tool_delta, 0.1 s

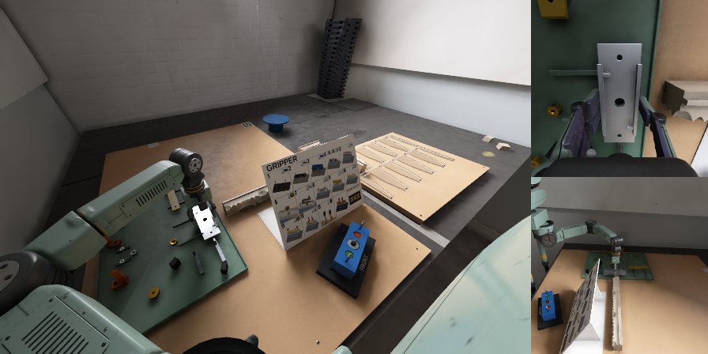R -227 535 436, 0 100 0, 85 0 53, 58. Base. Camera 576, 0 62 79, 100 0 0

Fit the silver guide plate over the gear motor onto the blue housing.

R496505469500500502488 B500500500
